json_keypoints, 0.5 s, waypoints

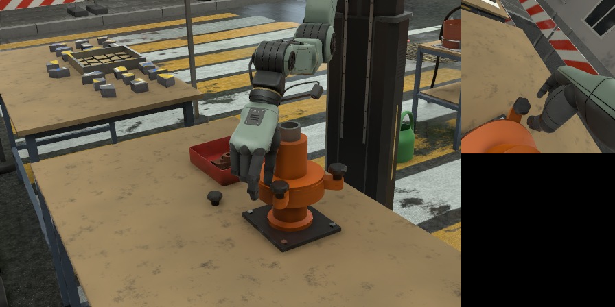R 753 248 941, 1 0 -100, 97 26 1, 32, tips 18 20 148, 20 90 150, 8 52 90, -13 48 80. Base. Camera 1483 853 1440, -66 -62 -41, -67 74 -5
{"arm": {"points": [751.9, 247.6, 1060.7, 727.6, 240.9, 940.5, 777.6, 254.3, 940.8], "thumb": [18.0, 20.3, 148.3], "index": [19.6, 90.4, 149.8], "middle": [8.3, 52.0, 89.6], "ring": [-13.4, 48.4, 79.7]}, "base": [0.0, 0.0, 0.000]}

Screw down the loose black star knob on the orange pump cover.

{"arm": {"points": [728.2, 298.9, 1061.1, 704.5, 292.0, 941.1, 752.6, 304.9, 941.1], "thumb": [21.5, 22.9, 148.8], "index": [19.6, 91.2, 149.8], "middle": [8.3, 52.1, 88.9], "ring": [-13.4, 48.4, 79.8]}, "base": [0.1, 0.0, 0.000]}
